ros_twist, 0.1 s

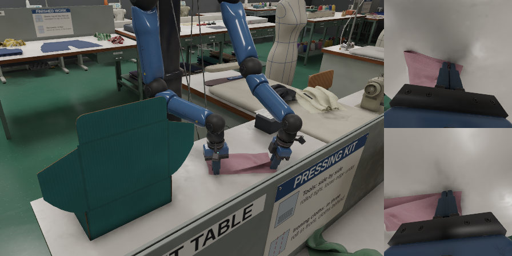R 435 -103 15, 1 10 -100, -49 -87 -9, 2. L 542 124 17, -21 -1 -98, 86 -49 -18, 6. Base. Camera 1165 -781 724, -71 53 -46, 59 81 3

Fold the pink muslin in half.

right_twist: {linear: {x: 0.000, y: 0.000, z: 0.000}, angular: {x: 0.00, y: 0.00, z: 0.00}}
right_gripper: {position: 0.005}
left_twist: {linear: {x: 0.000, y: 0.000, z: 0.000}, angular: {x: 0.00, y: 0.00, z: 0.00}}
left_gripper: {position: 0.005}
cmd_vel: {linear: {x: 0.000, y: 0.000}, angular: {z: 0.00}}
